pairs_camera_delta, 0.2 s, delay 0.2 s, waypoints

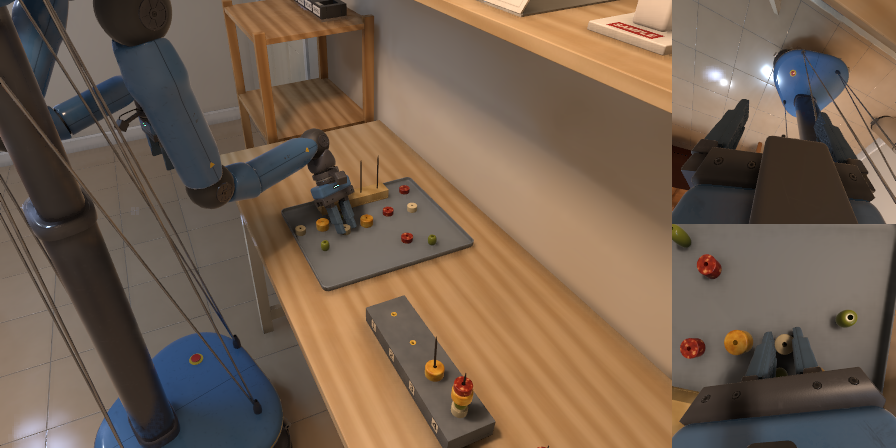R 25 5 1310, 35 91 21, -77 41 -49, 26. L -479 -184 1419, 4 80 60, 60 46 -65, 94. Base. Camera 816, -4 -80 -60

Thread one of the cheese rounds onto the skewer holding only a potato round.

R: position x=+2 y=-28 z=-46 rotation rx=+0.1 ry=+0.0 rz=+0.0 grip=-2 | base forward=+0 left=+0 turn_left=+0.0
